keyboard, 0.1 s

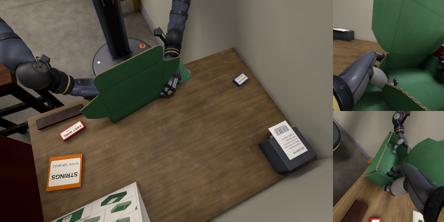R -211 584 283, 12 97 -21, 88 0 48, 16, tips 15 35 125, 24 65 126, 6 67 126, -9 40 66, -21 39 59. L -1 612 360, -55 55 -63, -56 32 77, 53, tips 23 -15 124, 24 -84 125, 6 -81 125, -10 -41 64, -21 -40 58. Base. Camera 631, 4 92 39, 100 -5 0

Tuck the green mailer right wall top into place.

R> x3 thumb 0 -4 0 L> z3 middle -1 -1 0
